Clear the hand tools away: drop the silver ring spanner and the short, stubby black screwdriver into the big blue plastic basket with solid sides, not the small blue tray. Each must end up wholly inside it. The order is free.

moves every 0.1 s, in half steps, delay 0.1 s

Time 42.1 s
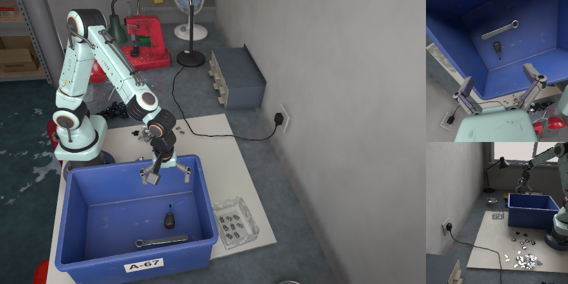C546 R475657368500600500401500490092e432575410

done
